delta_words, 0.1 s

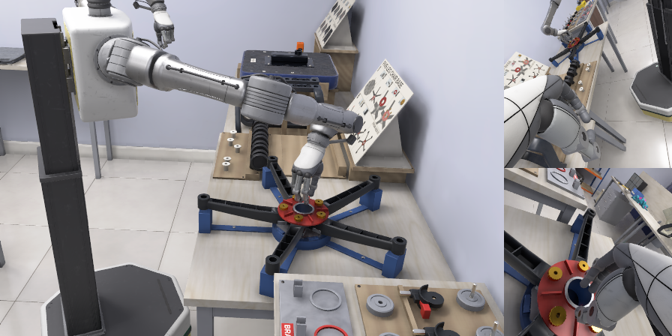R 187 723 1240, 1 100 0, -59 0 -81, 30, tips 15 28 134, 25 73 136, 7 74 135, -11 43 71. L -361 528 2119, 0 100 0, -54 0 84, 4, tips 17 -36 122, 19 -66 124, 7 -47 80, -11 -43 71. Base. Camera 1620, 2 46 89, 100 -4 0

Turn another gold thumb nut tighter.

R left 14 up 1 away 19 ccw 25 close 1t500500500i500500500m501501501r500500500 L right 0 close 1t500500500i500500500m500500500r500500500 B500500500
